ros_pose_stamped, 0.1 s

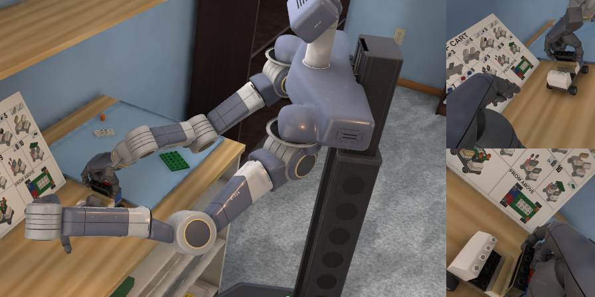R 551 72 90, 0 -11 -99, 93 -37 5, 46, tips 14 5 123, 15 88 123, 7 44 74, -9 39 65, -21 39 58. L 583 337 170, -11 -34 -94, -50 83 -24, 96, tips 15 12 123, 21 -106 124, 4 -106 125, -13 -107 122, -28 -104 102. Base. Camera 258 1388 1098, -1 -85 -53, -99 -5 11
right_pose: {position: {x: 0.5506, y: 0.0720, z: 0.0900}, orientation: {x: 0.828, y: 0.558, z: -0.030, w: 0.048}}
right_gripper: {position: 0.0458}
right_thumb: {thumb_x: 0.0143, thumb_y: 0.0051, thumb_z: 0.1228}
right_index: {index_x: 0.0153, index_y: 0.0884, index_z: 0.1234}
right_middle: {middle_x: 0.0066, middle_y: 0.0436, middle_z: 0.0739}
right_ring: {ring_x: -0.0095, ring_y: 0.0395, ring_z: 0.0645}
right_little: {little_x: -0.0213, little_y: 0.0387, little_z: 0.0585}
left_pose: {position: {x: 0.5830, y: 0.3369, z: 0.1701}, orientation: {x: 0.246, y: -0.953, z: 0.151, w: 0.097}}
left_gripper: {position: 0.0960}
left_thumb: {thumb_x: 0.0151, thumb_y: 0.0120, thumb_z: 0.1231}
left_index: {index_x: 0.0211, index_y: -0.1057, index_z: 0.1242}
left_middle: {middle_x: 0.0040, middle_y: -0.1062, middle_z: 0.1253}
left_ring: {ring_x: -0.0125, ring_y: -0.1069, ring_z: 0.1215}
left_little: {little_x: -0.0281, little_y: -0.1044, little_z: 0.1022}
base: {forward: 0.0000, left: 0.0000, turn_left: 0.000}

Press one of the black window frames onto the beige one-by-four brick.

right_pose: {position: {x: 0.5491, y: 0.0696, z: 0.0892}, orientation: {x: 0.832, y: 0.555, z: -0.013, w: 0.025}}
right_gripper: {position: 0.0460}
right_thumb: {thumb_x: 0.0145, thumb_y: 0.0045, thumb_z: 0.1228}
right_index: {index_x: 0.0146, index_y: 0.0883, index_z: 0.1234}
right_middle: {middle_x: 0.0066, middle_y: 0.0437, middle_z: 0.0740}
right_ring: {ring_x: -0.0095, ring_y: 0.0405, ring_z: 0.0655}
right_little: {little_x: -0.0211, little_y: 0.0388, little_z: 0.0599}
left_pose: {position: {x: 0.5831, y: 0.3368, z: 0.1700}, orientation: {x: 0.246, y: -0.953, z: 0.151, w: 0.097}}
